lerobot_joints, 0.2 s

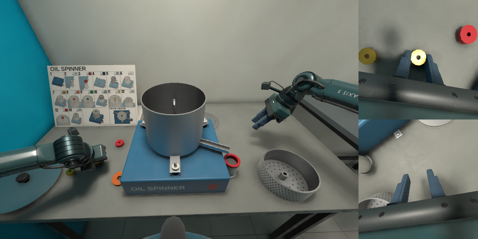R joints 93 57 -101 72 -62 69 -61, 563 -332 114, 16 43 -89, 94 -35 0, 34. L joints 72 64 -95 117 -138 70 84, 472 307 17, 47 17 -87, 33 -94 0, 27. Torso joints 272. Base. Head -2 38. Camera 116 -3 492, 79 -3 -62, -3 -100 0
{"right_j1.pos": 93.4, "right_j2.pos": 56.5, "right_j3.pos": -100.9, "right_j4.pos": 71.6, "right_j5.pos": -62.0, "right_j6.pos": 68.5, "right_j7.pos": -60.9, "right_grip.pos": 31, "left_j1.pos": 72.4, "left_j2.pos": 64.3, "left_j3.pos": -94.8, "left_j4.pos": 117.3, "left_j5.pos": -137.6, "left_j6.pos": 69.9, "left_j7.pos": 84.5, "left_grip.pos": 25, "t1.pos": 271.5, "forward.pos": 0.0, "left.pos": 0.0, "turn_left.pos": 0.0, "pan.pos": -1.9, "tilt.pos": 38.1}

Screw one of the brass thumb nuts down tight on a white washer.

{"right_j1.pos": 93.4, "right_j2.pos": 56.6, "right_j3.pos": -100.9, "right_j4.pos": 71.7, "right_j5.pos": -62.0, "right_j6.pos": 68.5, "right_j7.pos": -60.9, "right_grip.pos": 31, "left_j1.pos": 73.0, "left_j2.pos": 64.6, "left_j3.pos": -94.4, "left_j4.pos": 117.8, "left_j5.pos": -136.9, "left_j6.pos": 70.5, "left_j7.pos": 84.1, "left_grip.pos": 17, "t1.pos": 271.6, "forward.pos": 0.1, "left.pos": 0.0, "turn_left.pos": 0.0, "pan.pos": -1.9, "tilt.pos": 38.1}
